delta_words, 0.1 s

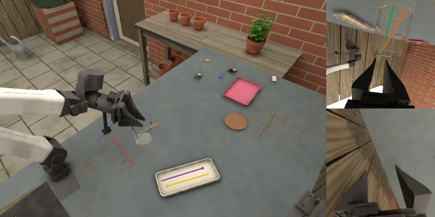R 263 511 61, -2 100 0, -62 -1 79, 75. L -91 512 429, 95 24 -19, 20 -1 98, 24. Camera 1452, -2 72 69, 100 3 0

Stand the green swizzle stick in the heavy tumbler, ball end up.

R right 0 L left 10 up 26 away 4 tipaway 0 open 11
